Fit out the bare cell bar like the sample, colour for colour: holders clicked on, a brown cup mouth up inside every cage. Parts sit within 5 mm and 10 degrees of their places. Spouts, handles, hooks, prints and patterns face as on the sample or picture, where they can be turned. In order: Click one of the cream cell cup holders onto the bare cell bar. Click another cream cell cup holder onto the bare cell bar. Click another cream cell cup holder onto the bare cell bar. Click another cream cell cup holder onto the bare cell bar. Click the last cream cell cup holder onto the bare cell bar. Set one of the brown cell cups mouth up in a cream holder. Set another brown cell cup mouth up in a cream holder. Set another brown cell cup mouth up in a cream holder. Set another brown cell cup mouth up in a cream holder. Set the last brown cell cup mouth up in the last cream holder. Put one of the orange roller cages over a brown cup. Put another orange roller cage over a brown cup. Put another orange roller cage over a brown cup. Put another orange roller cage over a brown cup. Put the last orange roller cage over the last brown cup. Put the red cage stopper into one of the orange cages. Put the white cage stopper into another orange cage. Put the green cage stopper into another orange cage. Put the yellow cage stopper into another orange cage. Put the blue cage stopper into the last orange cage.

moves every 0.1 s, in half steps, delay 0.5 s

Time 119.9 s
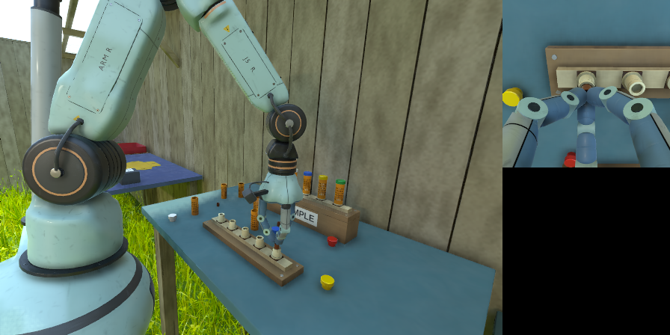C512 R515558367500600500482500598000t500492647i507504648m493504648e456431365

R498518499
hold
R500512500
R500488500
R500466500
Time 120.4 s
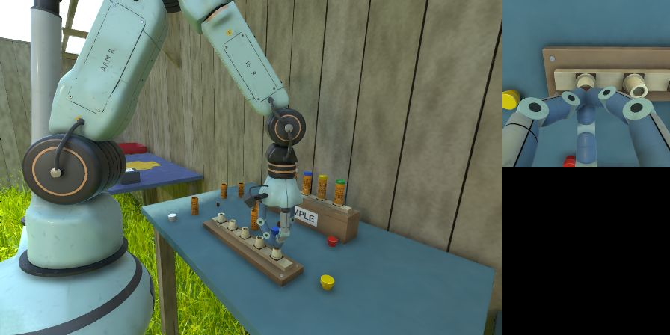C512 R515560367500600500482500598000t500493647i507504647m494503647e458432365

R500468500
R498486499
hold
hold
R509498519500494500500t500505498
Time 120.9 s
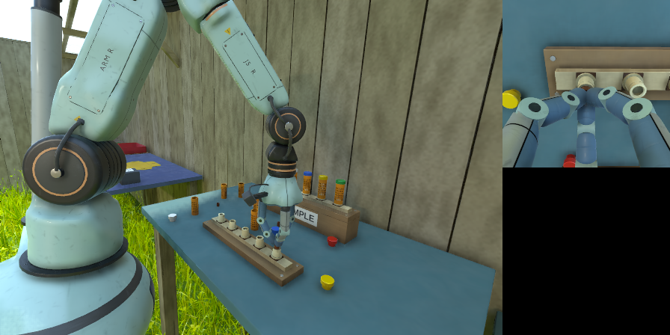C512 R515558367500600500482500598000t500493647i507504647m494504648e457432365

R518496540500490500500t500501499i498499498m503498498
R526504566500484500500t500494499i505503499m495503499
R529514588500480500500t500489499i509505499m490506499
R528522600500478500500t500490500i509505500
R523524604501476498500m493504500
